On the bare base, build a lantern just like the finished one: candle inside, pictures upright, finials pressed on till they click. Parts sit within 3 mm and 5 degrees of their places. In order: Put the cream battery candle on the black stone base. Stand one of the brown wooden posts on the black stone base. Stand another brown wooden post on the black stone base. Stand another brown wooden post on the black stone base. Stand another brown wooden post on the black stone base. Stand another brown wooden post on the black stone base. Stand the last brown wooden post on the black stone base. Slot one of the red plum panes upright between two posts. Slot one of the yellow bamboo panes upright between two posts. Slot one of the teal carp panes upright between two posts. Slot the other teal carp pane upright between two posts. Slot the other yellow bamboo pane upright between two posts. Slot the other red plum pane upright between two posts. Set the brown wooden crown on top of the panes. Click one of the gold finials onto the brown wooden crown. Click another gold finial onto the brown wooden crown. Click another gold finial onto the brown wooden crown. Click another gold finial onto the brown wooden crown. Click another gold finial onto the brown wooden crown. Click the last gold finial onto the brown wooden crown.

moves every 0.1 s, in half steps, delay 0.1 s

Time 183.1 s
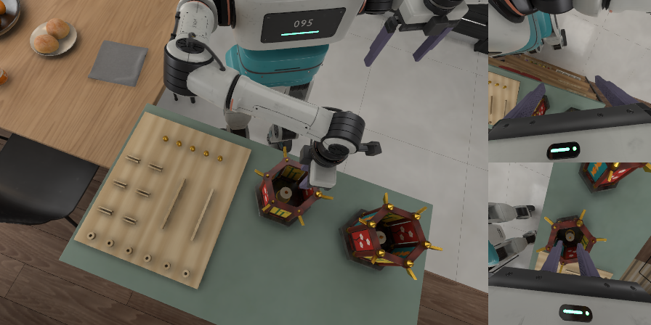C570 R548675299500600499486499401037e479607330 L604649374500600500599500517128e668613399

R408514553
R410518551e405498526
R410518551
R410520554
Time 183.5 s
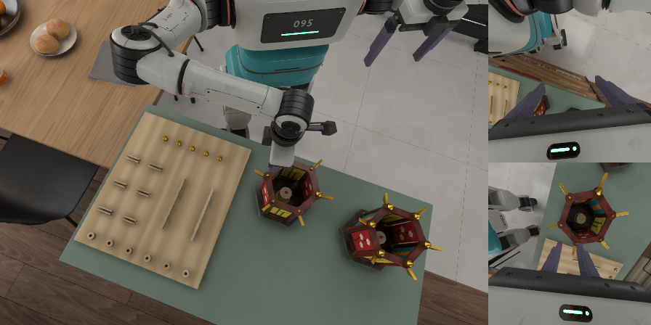C570 R525678312500600499486499401037e456606334 L604649374500600500599500517128e668613399

R408522553502500501503
R411530550
R415540548
R424556545
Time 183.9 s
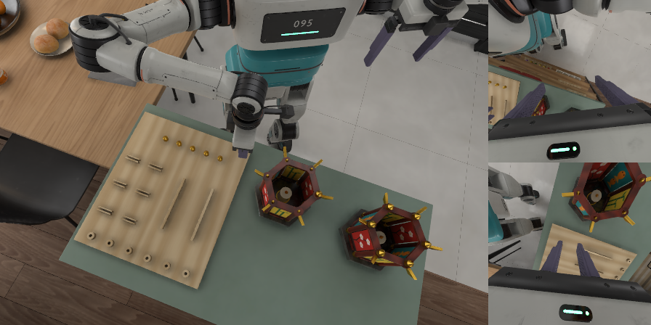C570 R508682322501600499486499401037e436610343 L604649374500600500599500517128e668613399

R433570540e446538538
R450582530e459538528
R462590522e471542517
R474598514e487544502
